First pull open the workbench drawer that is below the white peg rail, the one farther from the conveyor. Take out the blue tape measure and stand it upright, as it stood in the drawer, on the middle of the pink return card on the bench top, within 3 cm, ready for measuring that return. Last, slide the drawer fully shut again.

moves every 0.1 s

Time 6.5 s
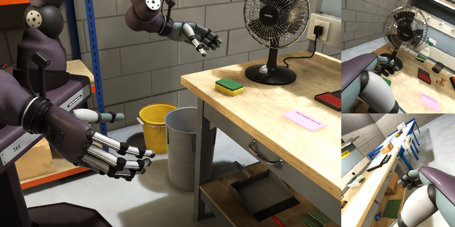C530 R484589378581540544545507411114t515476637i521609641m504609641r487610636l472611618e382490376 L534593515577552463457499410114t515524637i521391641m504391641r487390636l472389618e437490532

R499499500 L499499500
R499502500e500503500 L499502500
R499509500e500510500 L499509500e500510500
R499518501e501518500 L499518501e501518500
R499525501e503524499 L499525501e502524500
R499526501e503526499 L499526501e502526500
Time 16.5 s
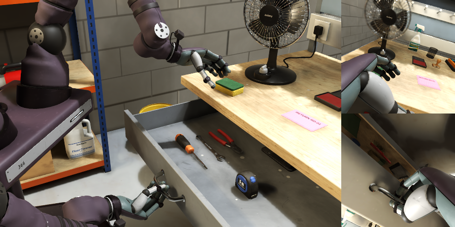C530 R497670435576468557526595519000t512543637i521543640m502541640r487554637l473544620e426598343 L540612499569561462446510416087t515506641i521405641m504404641r488406636l473404620e448507525

L515526446516512505500m500501500
L511530448516512505500t500488501i500507500m500504500
L508534450516512505500t500500499i500502500m500502500
L504538452516513505500t500492501i500504500m500504500
L502540454516513505500t500506499i500498500m500499500
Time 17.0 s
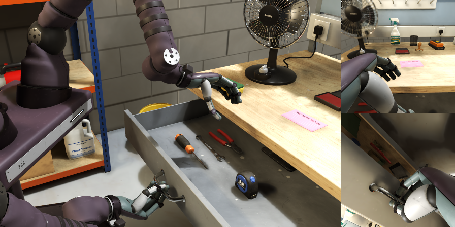C530 R497670435576468557526595519000t512543637i521543640m502541640r487554637l473544620e426598343 L545630474556577469429525435078t515502641i521410641m504409641r488407636l473404621e464516509

L502541456516512505500t500505499
Rl500501500 L502541458515511505500
L505539464513510504500
L507537471510508503500
L509533481507506502500
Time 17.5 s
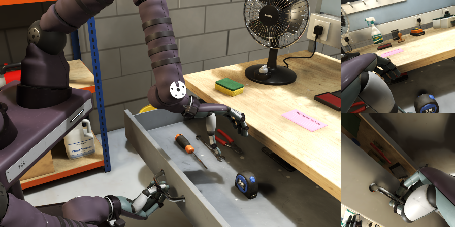C530 R497670435576468557526595519000t512543637i521543640m502541640r487554637l473544620e426598343 L547648457546586478418532453086t515509639i521408641m504407641r488407636l473404621e474529493

L510527488504504501500
L509519493502502501500
L506512497
L503505499
hold
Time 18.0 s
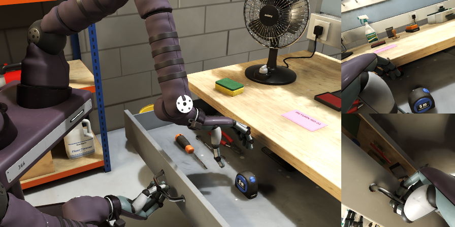C530 R497670435576468557526595519000t512543637i521543640m502541640r487554637l473544620e426598343 L550656455545587479416532456086t515509639i521408641m504407641r488407636l473404621e478536488

hold
L499499500
hold
hold
Rl500500501
hold
L499498501
Rl500501500
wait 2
L501502499t500494500i500504499m500505500r500505500l500505500
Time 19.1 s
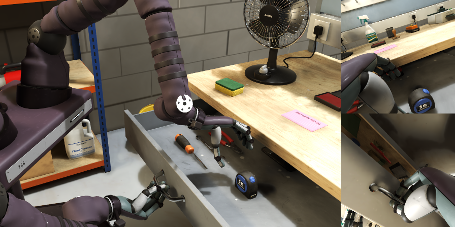C530 R497670435576468557526595519000t512543637i521543640m502541640r487554637l473544620e426598343 L550655455545587479416532456086t515508639i521408641m504407641r488407636l473404621e478536488

L504506497
L510514494t500494500i500505500m500505500r500505500l500505500
L514519492t500495500i500505500m500505500r500505500l500505500
L516525490t500495500i500505500m500505500r500505500l500505500
L515526490t500496500i500505500m500505500r500505500l500505500
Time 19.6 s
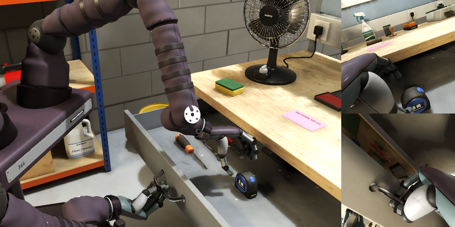C530 R497670435576468557526595519000t512543637i521543640m502541640r487554637l473544620e426598343 L555663451544587479416532456067t515498639i521417640m504416641r488416636l473414621e482543485

L512526490t500497500i500505500m500505500r500505500l500505500
L509524491t500497500i500505500m500505500r500505500l500505500
L506520493i500505500m500505500r500505500l500505500
L504516495t500497500i500505500m500505500r500505500l500505500
L502511496i500505500m500505500r500505500l500505500
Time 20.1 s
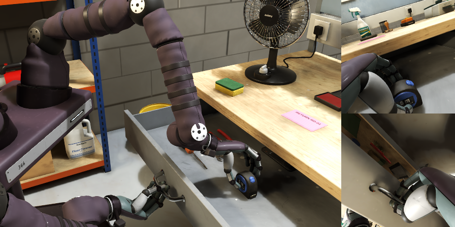C530 R497670435576468557526595519000t512543637i521543640m502541640r487554637l473544620e426598343 L559673448545587479416532456054t515494639i521425640m504425641r488424636l473422621e485554481

L501507498t500497500i500505500m500505500r500505500l500505500
Lt499497500i500505500m500505500r500505500l500505500
L500500500t499496500i500504500m500505500r500505500l500505500
Lt500496500i500505500m500505500r500505500l500505500
Lt500496500i500504500m500505500r500505500l500505500
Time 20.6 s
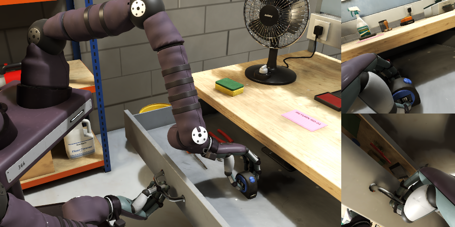C530 R497670435576468557526595519000t512543637i521543640m502541640r487554637l473544620e426598343 L559675447545587479416532456041t515488640i521433640m504433641r488432636l473430621e485556480

Lt500496500i500504500m500505500r500505500l500505500
Lt500495500i500504500m500505500r500505500l500505500
Lt500495500i500504500m500505500r500505500l500505500
Rr501494498 Lt500501500i500504500m500505500r500505500l500505500
Li500499500m500505500r500505500l500505500
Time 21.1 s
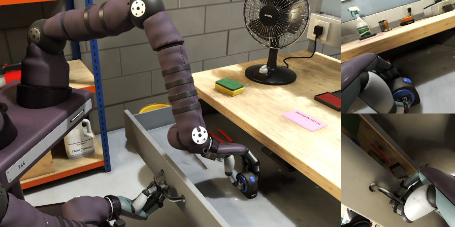C530 R497670435576468557526595519000t512543637i521543640m502541640r487554638l473544620e426598343 L559674447545587479416532456032t515486640i521438641m504440641r488440636l473439621e485556480

Rr501493497 L500496501t501489499i500504499m500502499l500503500
L501493501501501500500t502477496i499509497m500502498
L503485502t502470493i499513495m500504497r500503499
Rl499500500 L504476502t501473493m500506497r500505498
L503465503t501473493i499515495m501509497l500502500
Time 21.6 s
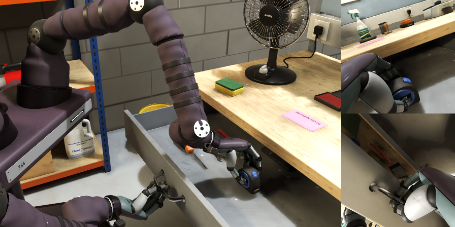C530 R497670435576468557526595519000t512543637i521543640m502541640r486554637l473544620e426598343 L561669448544587480416533457028t516482639i520438640m504440640r487442636l473441621e485553481

L501455503r501505498
Rr502494498l500501501 L500445503500501500500
L499440503499502501500m500507497
L500438505
L503439507499502502500
